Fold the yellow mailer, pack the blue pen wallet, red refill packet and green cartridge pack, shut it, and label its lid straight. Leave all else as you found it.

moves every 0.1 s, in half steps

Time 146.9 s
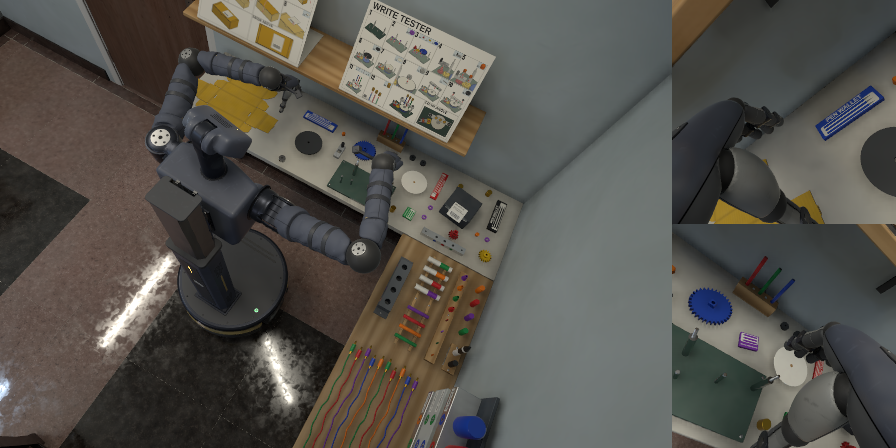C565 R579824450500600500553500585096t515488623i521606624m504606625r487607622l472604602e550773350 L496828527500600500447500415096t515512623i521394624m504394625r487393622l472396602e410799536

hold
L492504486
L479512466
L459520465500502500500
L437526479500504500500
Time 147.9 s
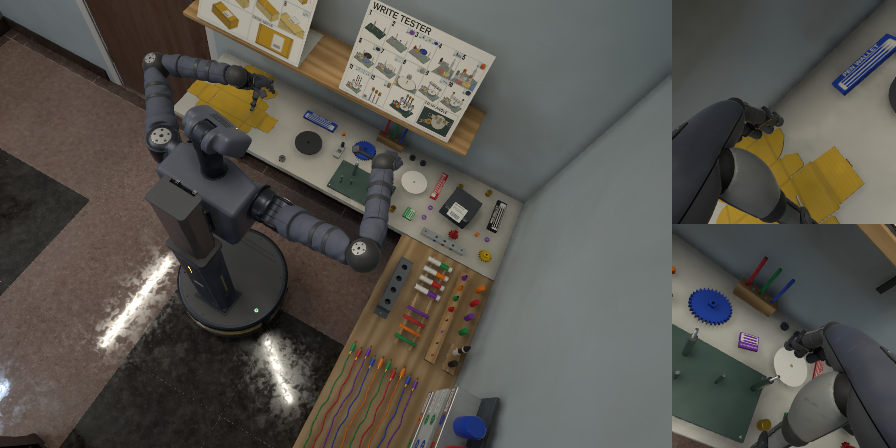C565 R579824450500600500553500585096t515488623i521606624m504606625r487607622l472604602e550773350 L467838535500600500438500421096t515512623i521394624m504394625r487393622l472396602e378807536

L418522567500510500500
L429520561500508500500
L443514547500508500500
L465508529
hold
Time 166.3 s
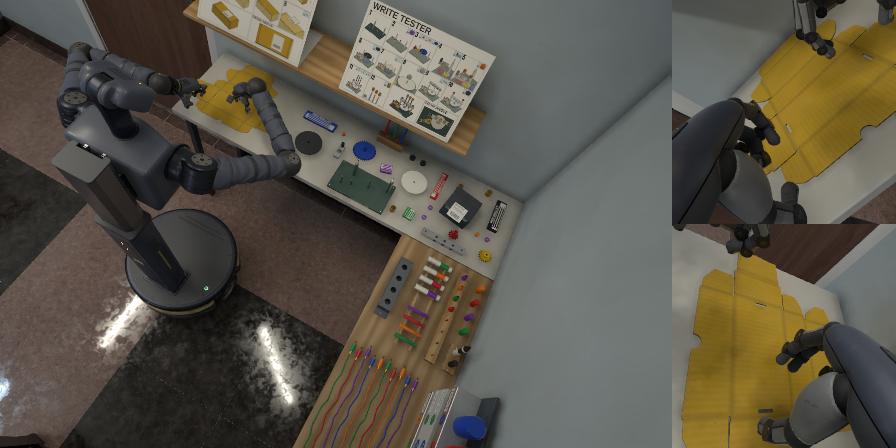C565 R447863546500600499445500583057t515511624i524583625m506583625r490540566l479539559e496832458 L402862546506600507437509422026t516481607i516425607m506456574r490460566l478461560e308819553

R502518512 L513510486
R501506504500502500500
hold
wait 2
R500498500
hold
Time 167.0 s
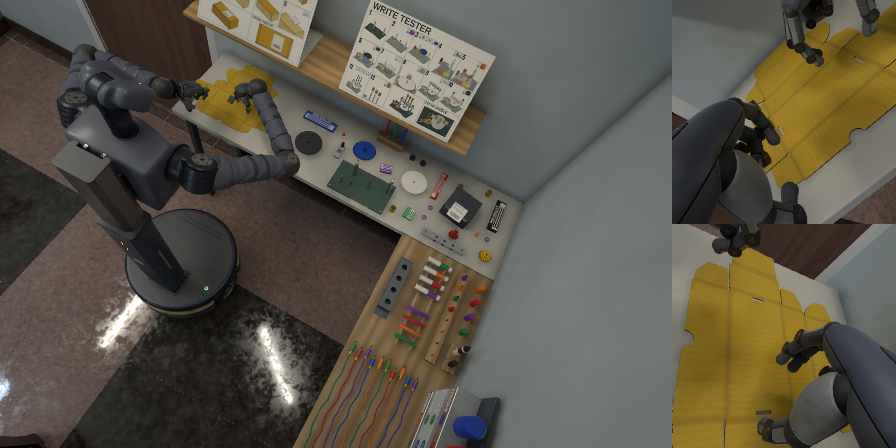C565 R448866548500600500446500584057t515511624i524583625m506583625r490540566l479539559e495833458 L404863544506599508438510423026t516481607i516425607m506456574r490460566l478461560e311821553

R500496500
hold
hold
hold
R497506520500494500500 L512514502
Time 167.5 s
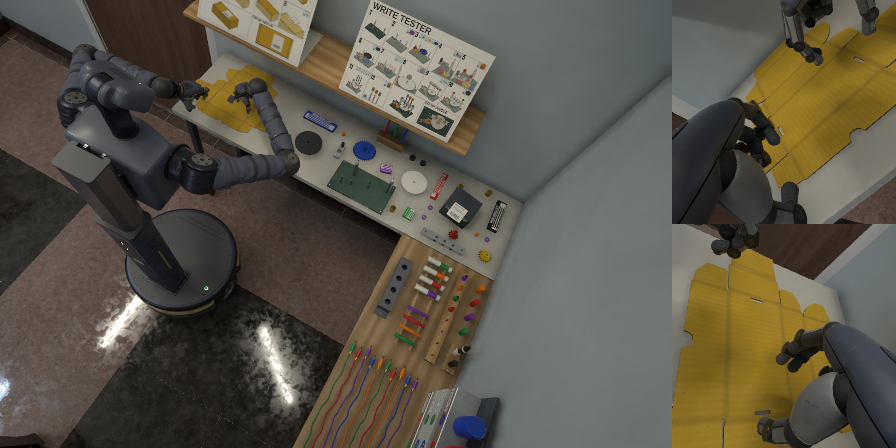C565 R448866549500600500445500584057t515511624i524583625m506583625r490540566l479539559e495833458 L404864544506599508438510423026t516481607i516425607m506456574r490460566l478461560e311821553

R493510543500488500500 L527528507
R489516567500482500500 L543546511e538522500
R488522583498478498500 L547560512e541524499
R487522587500476498500 L531556507
R487522579500478500500 L512544502
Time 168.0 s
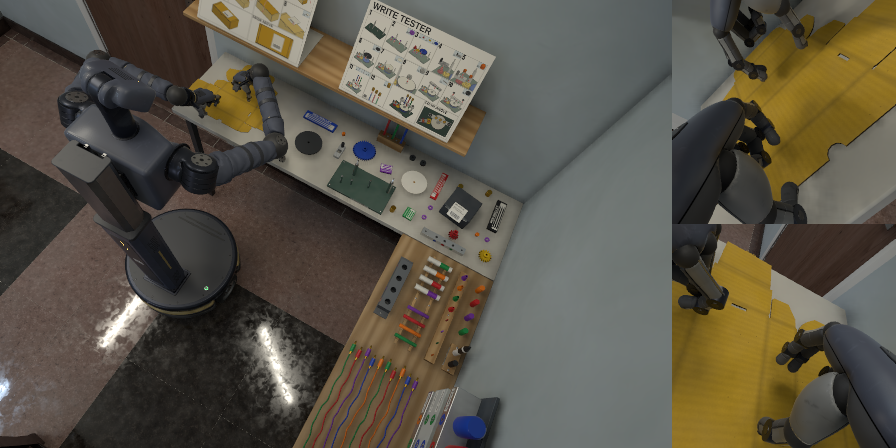C565 R445871569500600499430501572057t515511624i524583625m506583625r490540566l479539559e484831476 L414877546506600508438510423026t516481607i516425607m506456574r490460566l478461560e319827552

R491528553500486500500 L500524498
R495534528502494498500
R500534510502498498500 L500500500
R502528502
R502524500
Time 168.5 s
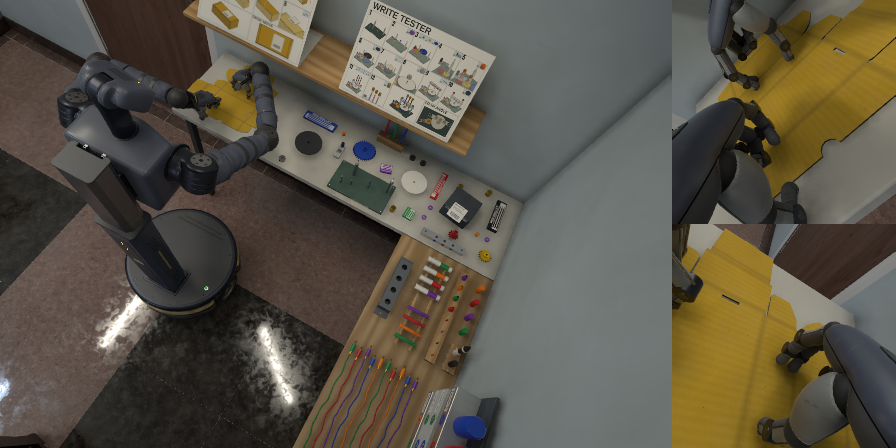C565 R444877575500600500427500568056t515511624i524582625m506582625r490540566l479539559e475832483 L414879546506599508437510423026t516481607i516425607m506456574r490460566l478461560e319828552

R502532498
hold
R504534499i500502500
Rm500503500
Rm500503501
Ri500503501
Rm500504501
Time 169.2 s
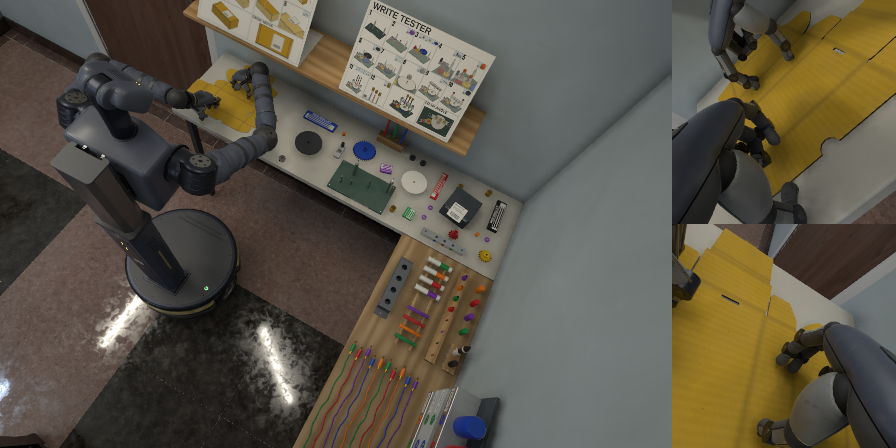C565 R444877575500600501427500568057t515510624i524581625m506581625r490540566l479539559e474832484 L413879545506599508438511423026t516481607i516425607m506456574r490460566l478461560e319828552

Ri500504501 L503502507
Rt500502500m500504501 L505504509
hold
hold
Rt500502501i499505501 L501504504
L503512507
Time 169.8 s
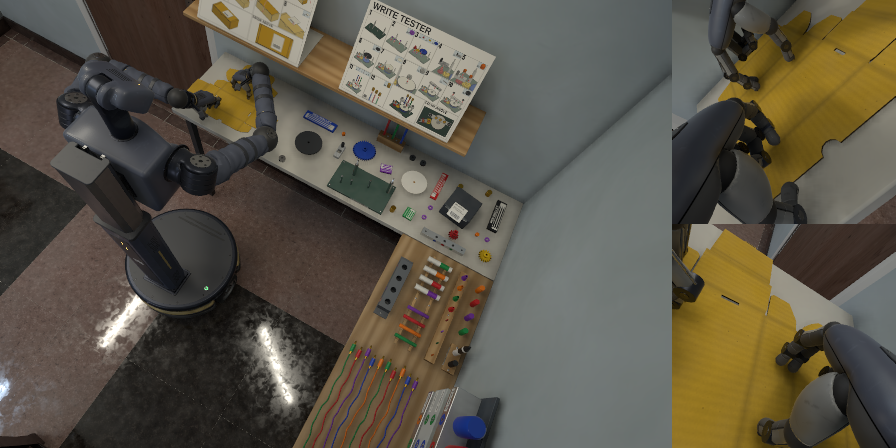C565 R444877575500600501427499568057t515510624i524581625m506583625r490540566l479539559e475832483 L414879546507599508438511423026t516481607i516425607m506456574r490460566l478461560e319829552

Rm500503501 L503520509
R504534499i499506500 L503522509
L505518509
L506512511
L508510515
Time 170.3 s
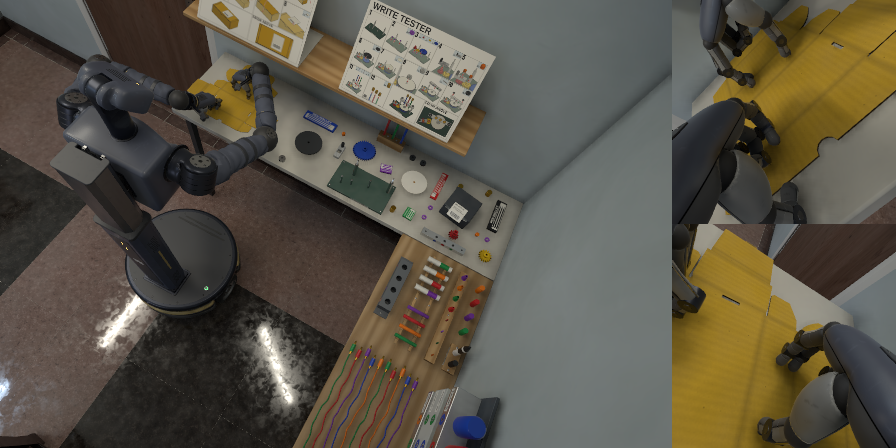C565 R444877575500600501427500568057t515511625i523582626m506584625r490540566l479539559e475832483 L414882547507599508437511423026t516481606i516425607m506456574r490460566l478461560e319830551

L509510520
Rt501501500i500506500m500501501 L509510520
L506506515t501500500
L506500513
Rm501500501 L506492513t500498499
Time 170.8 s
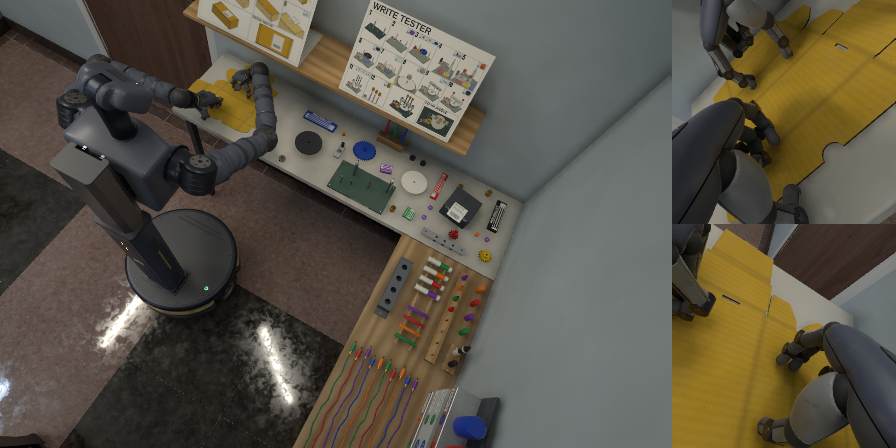C565 R444877575500600501427500568057t515511625i523582626m506584625r490540566l479539559e475832483 L415882548506600508437510423028t517483607i516425607m506456574r490460566l478461560e320830551

Rt501501500i500507500 L506484511
Ri500506499 L506476511t499496498e503480509
L508470515
L509466518t500495498
Rt500505500i500498500m500499500 L509468516502500498500
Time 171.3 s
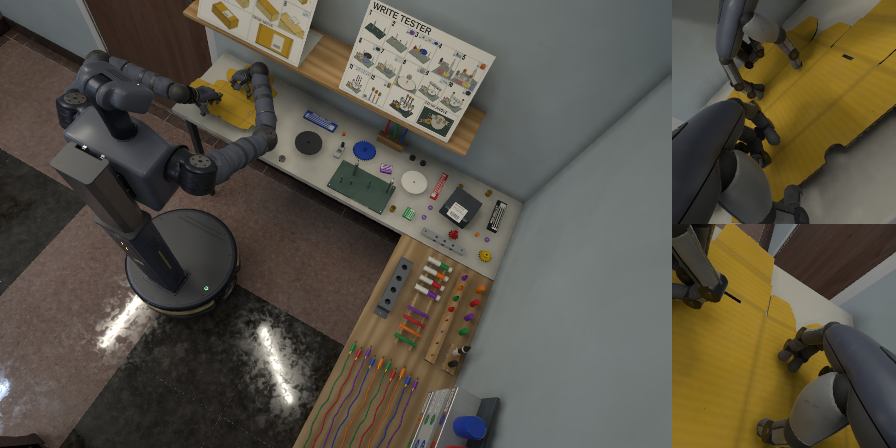C565 R444877575501600501427500568061t515510624i523588625m507583625r490540566l479539559e475832483 L415875549506599508437510423029t517484608i516425607m506456574r490460566l478461560e320826553

Rt500510500i500494501m500496500r500501498l500500498 L500490498507500493500t499494497
Rt501514499i500492500m500494499r500500497 L489518482514500488500t499494497
Rt501515499r500500497l500500497 L490540486516498487500t499498499
Ri499492500r500500497 L502542502516500487500t500502501
Rt500511499m500500501r500500497l501501498 L512522522510500491500e499510496
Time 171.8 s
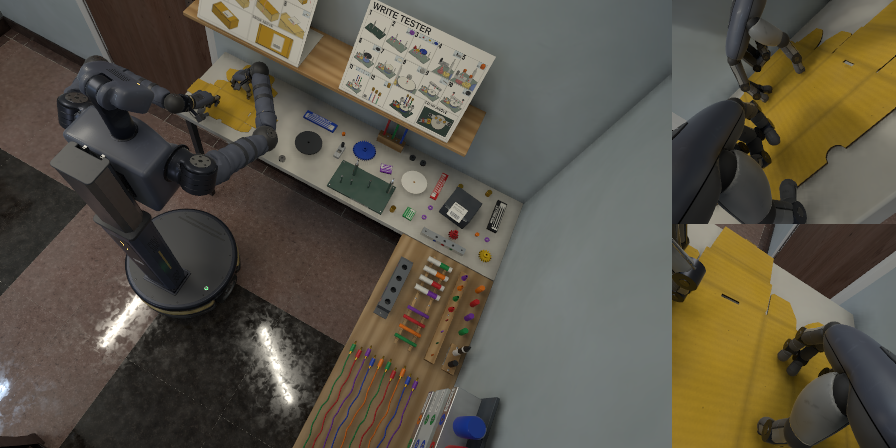C565 R444877575501600500427501568056t515511624i524588625m506577624r490540562l479539556e475832484 L415879547516597520439526425024t516479605i516425607m506456574r490460566l478461560e317832550

Rt500508500i500493501m500502501r500500497l501501498 L519494534t500502501e507486507
Rt500506500i500494501m500503501r500500497l500501498 L521462534e510474512
Rt500503500r499501498 L519442530e510466514
Rt500502500i500496500m500503500r499501500 L519434532e509460516
Rt500501500m500503500r500501502l500500501 L521436534e512462514
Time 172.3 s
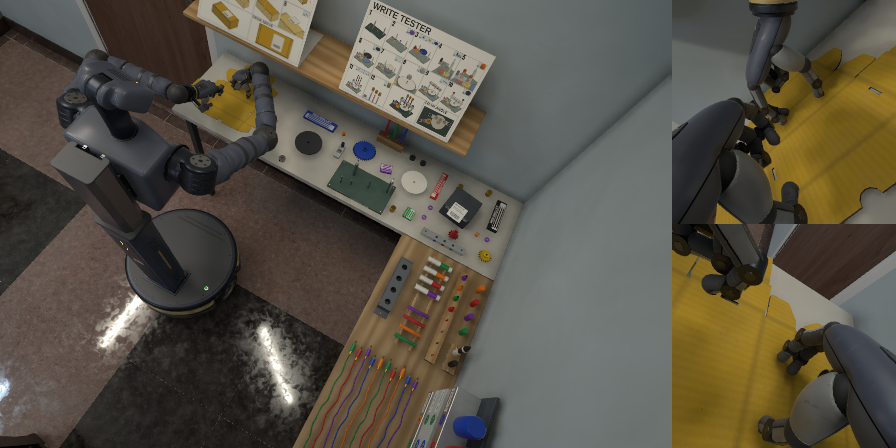C565 R444877575500600501427500568056t515512624i524586625m506579625r490541559l479540554e475832483 L419868555518596522440528425026t516481606i516425607m506456574r490460566l478461560e319825553

Rr500500503l500499502 L522440540502500500500e512464512
Rt500501500i500497500l500499503 L525444547502500498500
Rt500501500r500500502 L528452551505500495500
Rm500502501r500500502l501500502 L529462556510500491500
Rt500500501 L529470554510500491500
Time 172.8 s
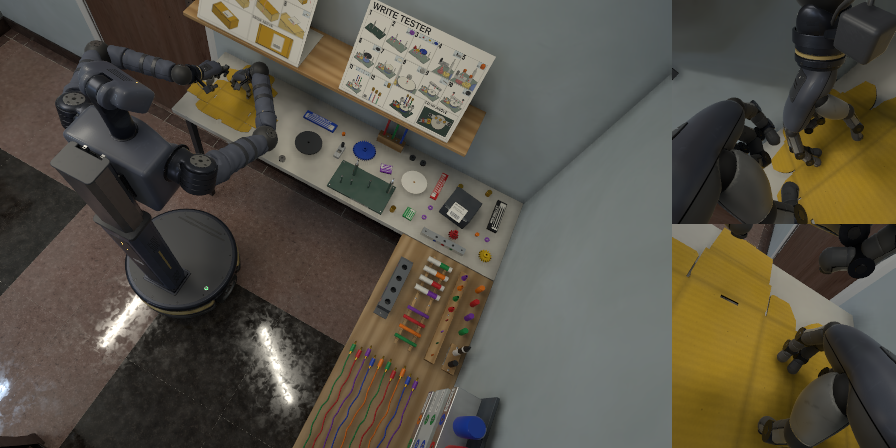C565 R444877575500600501427500568057t515512624i524586625m506580625r490541563l478539557e474832484 L426853567521594526441533427026t516481606i516425607m506456574r490460566l478461560e322817555

L525482547507500495500
Rr500500501l500500501 L515492529505500497500e506490503
hold
hold
hold
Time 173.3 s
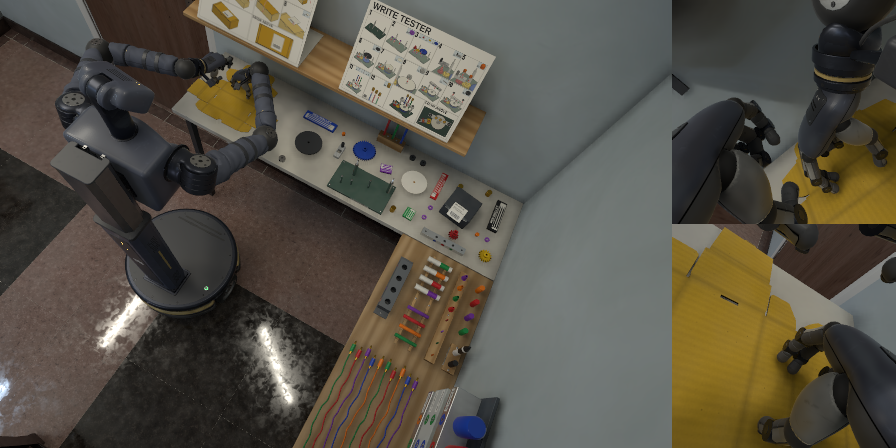C565 R444877575501600500427500568056t515512624i524586625m506580625r490541564l479539558e474832484 L429849573524593530442538428026t516481606i516425607m506456574r490460566l478461560e323816556

hold
hold
L504506503
Rr500500501
L503506505
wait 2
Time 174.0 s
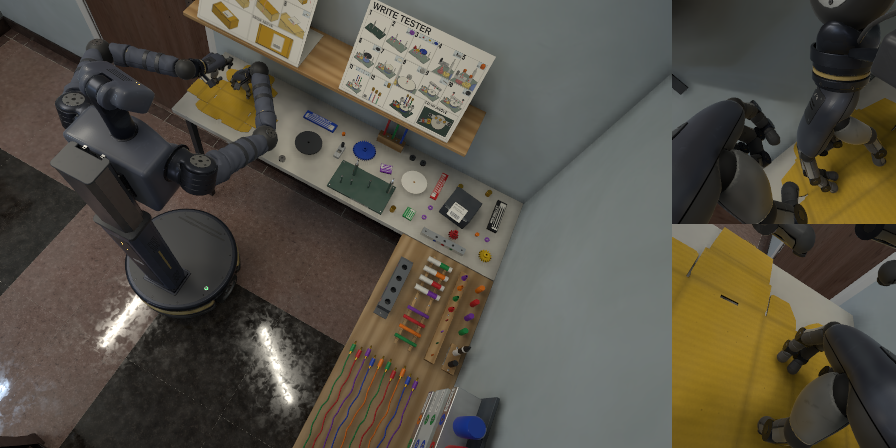C565 R444877575501600500427500568056t515512624i524586625m506580625r490541565l479539558e474832484 L429850573524593530442538428026t516481606i516425607m506456574r490460566l478461560e323816556

L492516485495500503500
L480530464490500509500
L467542444486500512500
L461550431484500513500
L458556426484500513500e489516494
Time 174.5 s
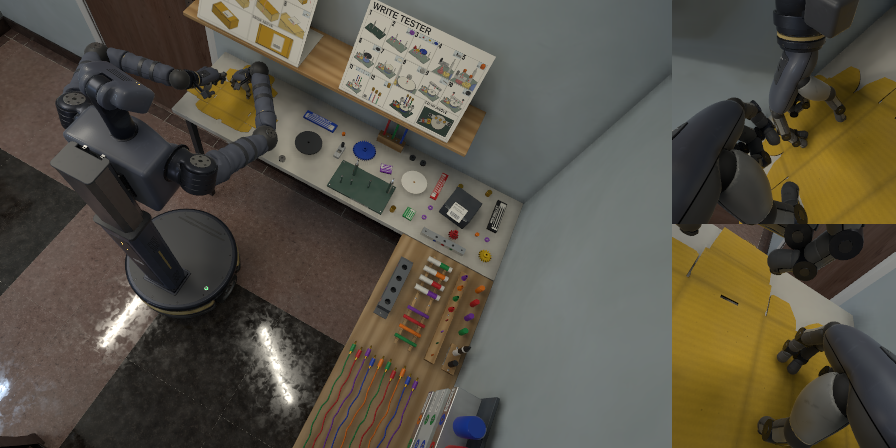C565 R444877575501600500427500568056t515512624i524586625m506580625r490541565l479539558e474832484 L421860558516597519439525425026t516481606i516425607m506456574r490460566l478461560e321820555

L459560428484500513500e491516494
L471574446484500513500
L481584466486500510500
L492576485491500507500
L500558498
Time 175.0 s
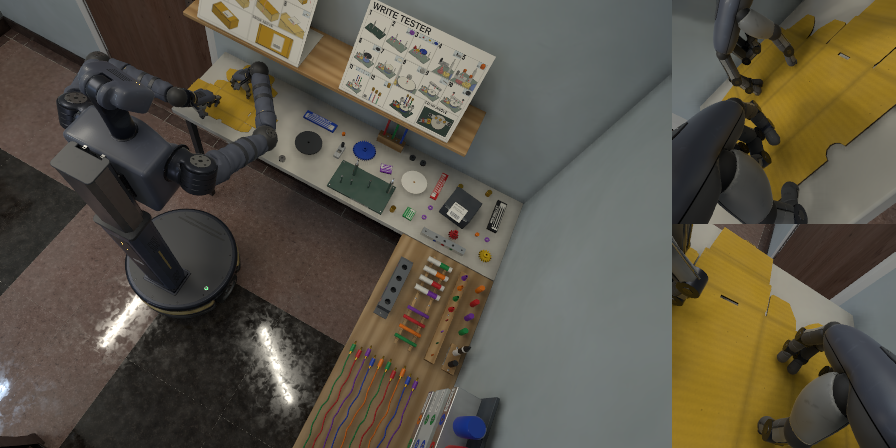C565 R444877575501600500427500568056t515512624i524586625m506580625r490541565l479539558e474832484 L414879546507599509438511422026t516481606i516425607m506456574r490460566l478461560e319828552

L503540505
L505526507
L506512511e504496503
L508510515500500502500
L509510520
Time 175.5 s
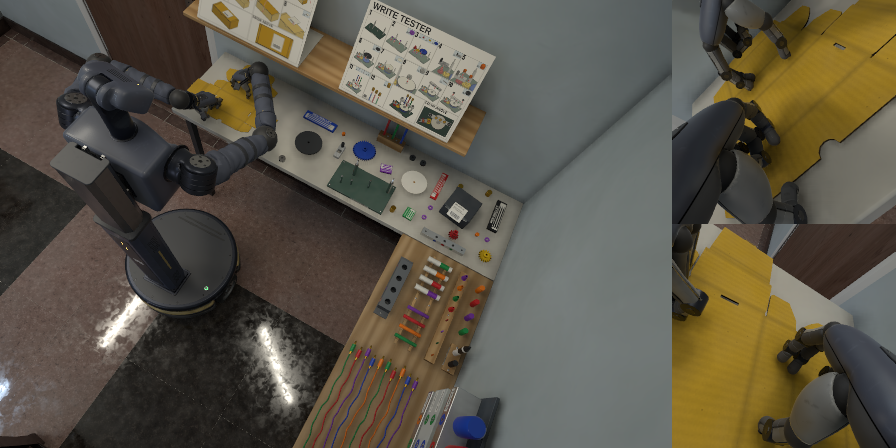C565 R444877575501600501427500568056t515512624i524586625m506580625r490541565l479539558e474832484 L415882547507599508438511423026t516481606i516425607m506456574r490460566l478461560e320829552

L509510520
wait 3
L506508513
L506506513t499497499
L506502511
L506498511t499496499
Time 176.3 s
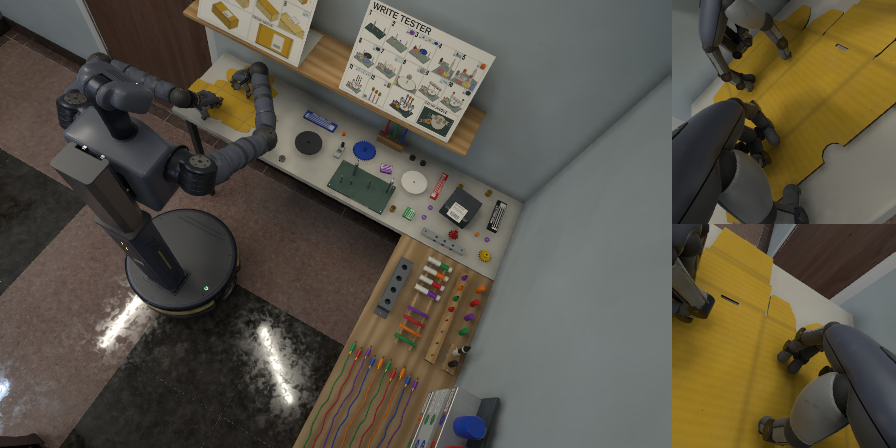C565 R444877575501600501427500568056t515512624i524586625m506580625r490541565l479539558e474832484 L415882548506600508437510423028t517484607i516425607m506456574r490460566l478461560e320828552

L506492513
L506484513
L506482513t499495498
L508482514
Lt498494497
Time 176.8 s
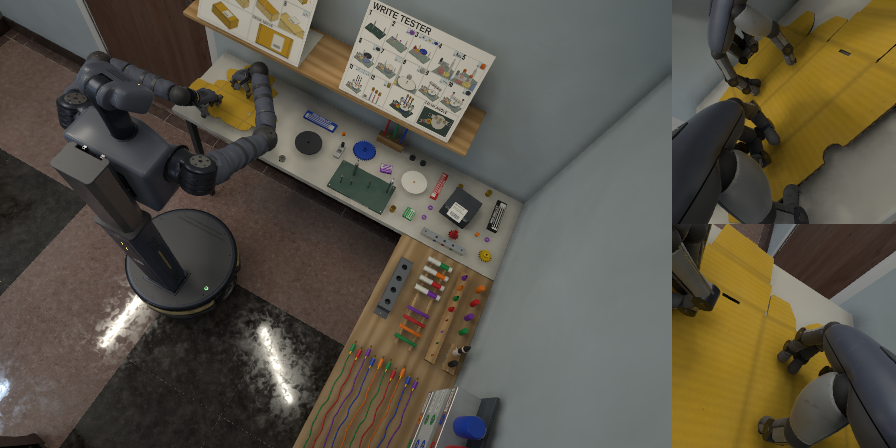C565 R444877575501600501427500568056t515512624i524586625m506580625r490541565l479539558e475832484 L415878549506599508437510423028t517484607i516425607m506456574r490460566l478461560e320827553

L506496511
Lt499494497
hold
L508498514t499495497
L508488515500500500500
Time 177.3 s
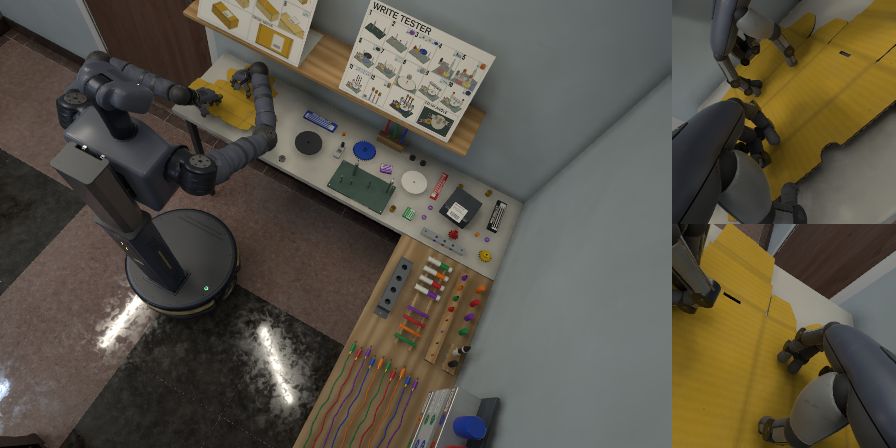C565 R444877575501600501427500568056t515512624i523586625m506580625r490541565l479539558e475832484 L415878549506599508437510423026t516482607i516425607m506456574r490460566l478461560e320827553

L509478520500502500500t500495497
L508472522
L510470524
L512468524t500496498e503474509
L514466527t500497498
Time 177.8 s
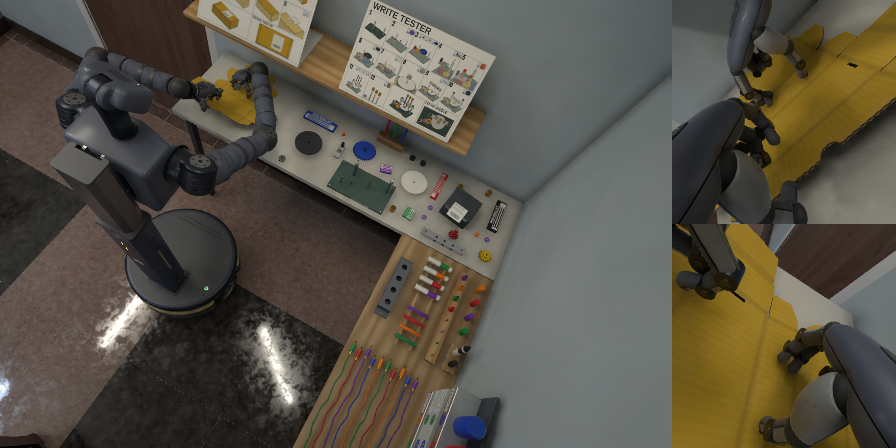C565 R444877575501600501427500568056t514512624i523585625m506581625r490541565l479539558e475832484 L416870551506599508436510424025t517480606i516425607m506456574r490460566l478461560e320822554

L516468527
L516472525
L513484520t500498499
hold
hold
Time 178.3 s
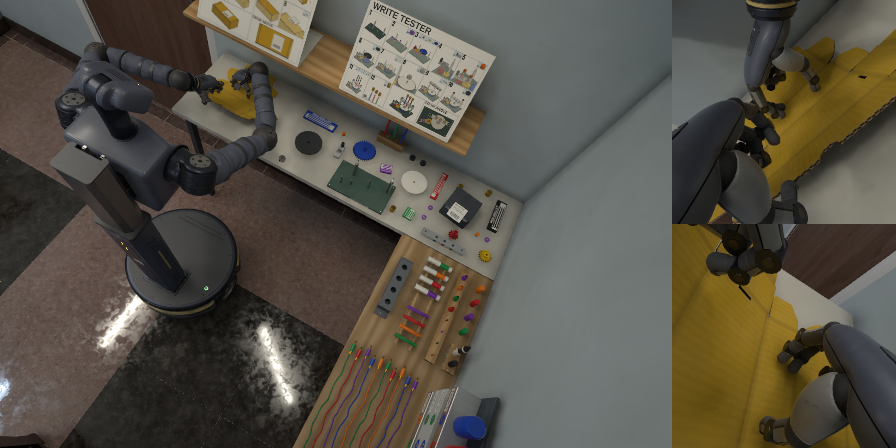C565 R444877575501600501427500568056t514512624i523585625m506581625r490541565l479539558e475832484 L418864554506599508436510423025t517480605i516425607m506456574r490460566l478461560e321819555

L511492518
L516480525t500499500
L517478529
L516482525
L505496507502500498500t499498499
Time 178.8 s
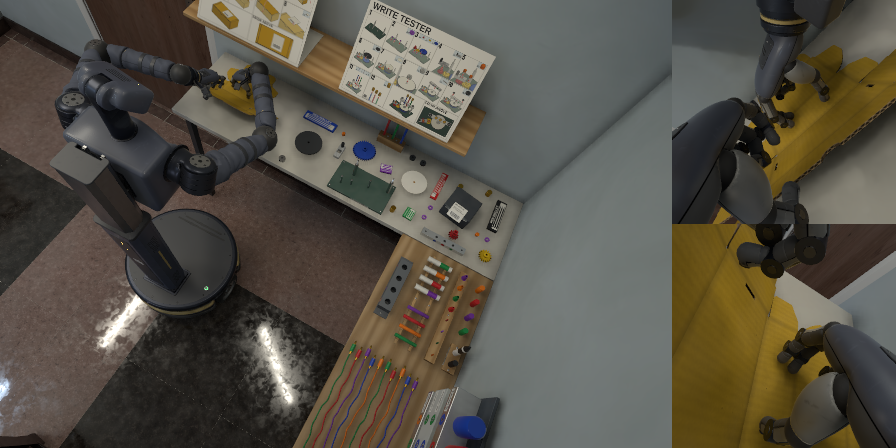C565 R444877575501600501427500568056t514512624i523585625m506581625r490541565l479539558e474832484 L419859557506599508436510423026t517481606i516425607m506456574r490460566l478461560e322816556

L491512482505500495500
L479532466509500493500t499499500
L474546459512500492500t501500500e477530490
L480560464512500490500t500501501e480538486
L486568473512500490500t500502501
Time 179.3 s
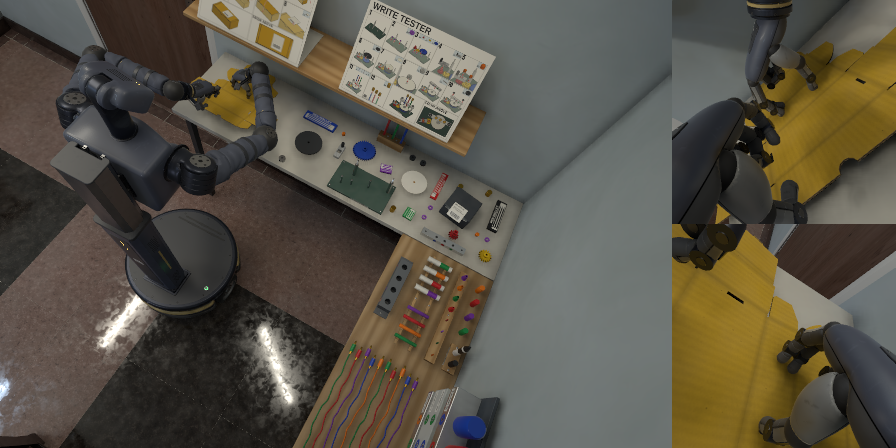C565 R444877575501600501427500568056t514512624i524585625m506581625r490541565l479539558e475832484 L415868549513598517438522425025t517480606i516425607m506456574r490460566l478461560e318823553

L492566485510500491500
L497556495507500493500
L500534502
hold
L502502502500500500500
